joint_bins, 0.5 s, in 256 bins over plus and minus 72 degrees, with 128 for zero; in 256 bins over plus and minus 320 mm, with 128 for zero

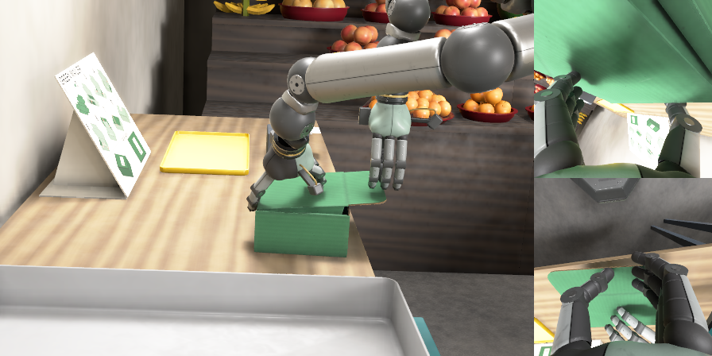R joints 107 -2 -113 98 -64 12 102, 442 71 908, 1 0 -100, 2 100 0, 25, tips 0 -22 145, 23 21 147, 0 21 147, -23 20 147. L joints 79 35 -94 75 -47 25 -12, 631 73 875, 3 -67 -74, 83 42 -35, 120, tips 0 69 145, 23 -67 147, 0 -68 147, -23 -68 147. Torso joints 728. Base. Camera 635 1555 1309, 2 -96 -27, -100 -3 4

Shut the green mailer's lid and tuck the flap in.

115 121 119 116 134 121 123 51 128 128 128 128 128 128 128 128 128 128 128 128 128 128 128 128 128 128 128 240 128 128 128 128 126 127 128 128 128 128 128 128 128 128 128 128
